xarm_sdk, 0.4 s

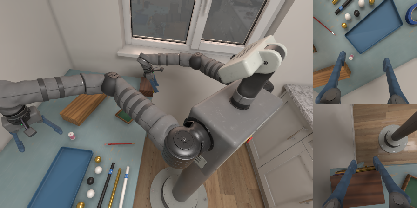R 593 -115 880, -24 -29 -93, -77 63 0, 55. L 441 615 1070, 0 0 -100, 0 100 0, 124. Camera -80 472 1678, 50 -45 -74, -61 -79 7
right.set_servo_cartesian([592.7, -115.3, 880.5, 179.8, -22.2, -129.3])
right.set_gripper_position(375)
left.set_servo_cartesian([441.1, 614.9, 1069.9, 180.0, 0.0, 180.0])
left.set_gripper_position(850)

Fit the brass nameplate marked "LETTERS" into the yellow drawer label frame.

right.set_servo_cartesian([592.6, -115.4, 868.9, 179.8, -22.2, -129.4])
right.set_gripper_position(315)
